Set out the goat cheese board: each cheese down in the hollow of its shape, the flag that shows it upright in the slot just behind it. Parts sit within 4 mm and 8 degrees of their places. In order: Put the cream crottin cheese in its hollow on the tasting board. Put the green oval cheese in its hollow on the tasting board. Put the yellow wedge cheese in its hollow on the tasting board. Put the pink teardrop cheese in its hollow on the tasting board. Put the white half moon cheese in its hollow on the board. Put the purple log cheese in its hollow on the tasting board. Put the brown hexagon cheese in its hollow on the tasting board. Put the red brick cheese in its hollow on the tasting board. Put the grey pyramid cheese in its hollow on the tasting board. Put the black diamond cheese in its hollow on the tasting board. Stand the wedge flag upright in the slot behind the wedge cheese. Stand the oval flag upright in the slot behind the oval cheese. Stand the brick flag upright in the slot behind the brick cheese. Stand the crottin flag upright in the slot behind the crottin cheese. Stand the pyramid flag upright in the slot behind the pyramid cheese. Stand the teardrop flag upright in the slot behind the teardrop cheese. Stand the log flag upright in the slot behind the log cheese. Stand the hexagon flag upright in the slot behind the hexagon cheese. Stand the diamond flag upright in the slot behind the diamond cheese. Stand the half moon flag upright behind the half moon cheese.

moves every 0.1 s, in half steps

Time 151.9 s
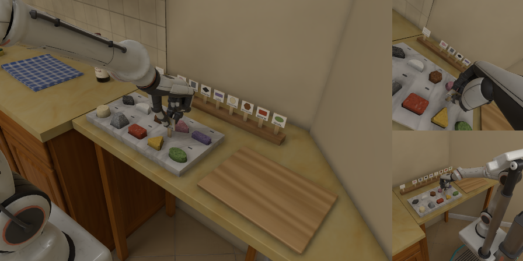C536 R481633443506599509562489577006t521553677i534579678m509580678r486560580l469560572e410528330

Rt500495500i500506500m500506500r500497504l501498505
Rr500498508l500498504
Rl501498508
Ri500501500r500500504l500499505
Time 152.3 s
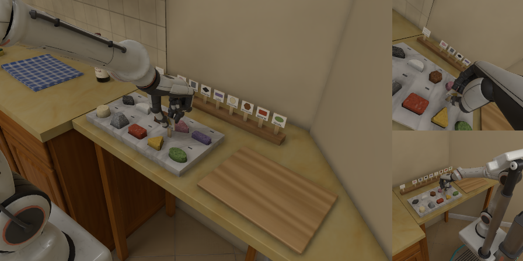C536 R481633443506599509562490578015t521548677i534585678m509585678r486557587l469557579e410528330

Rr500500503l500500504
Rr500500503l501500502
Rr500500503l501500502
Rr500500503l501500502
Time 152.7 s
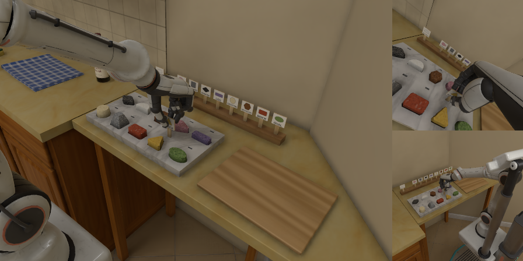C536 R481633443506599509562490578016t521548677i534585678m509585678r486557591l469557582e410528330

Rr500500503l500500502
Rr500500503l500499502
hold
Rl501499501
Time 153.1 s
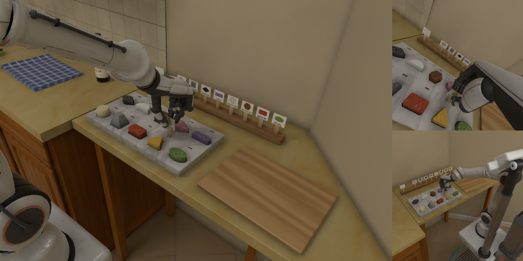C536 R481633443506599509562490578016t521548677i534585678m509585678r486557594l469556584e410528330

R500498498
R500482498
R500462500
R502436500
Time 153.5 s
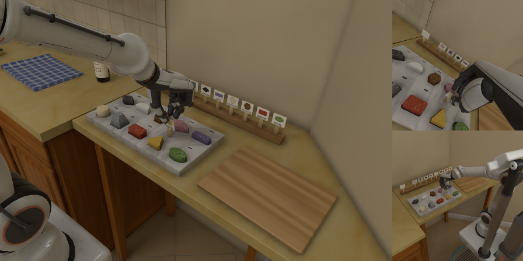C536 R481627443506599509562489578016t521548677i534585678m509585678r486557594l470556585e409529328

R506418500
R536428503
R572456506
R596480510499500502500
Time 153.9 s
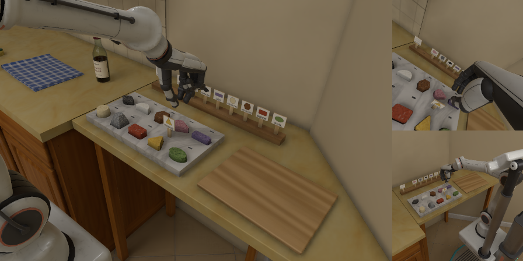C536 R492614444506599509562490578016t521548677i534585678m509585678r486557594l470556585e409529329

R604492512
R606500510498500500500
R606500510
R604500510
